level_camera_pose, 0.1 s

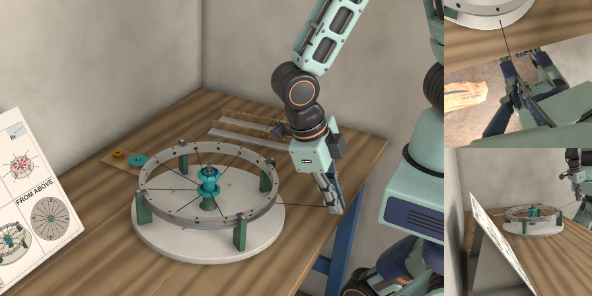R 242 605 811, 39 92 7, 42 -24 88, 5. Base. Camera 752, 2 51 86, 100 -3 0
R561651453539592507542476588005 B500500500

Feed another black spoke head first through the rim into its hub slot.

R560651453539592507542476588000
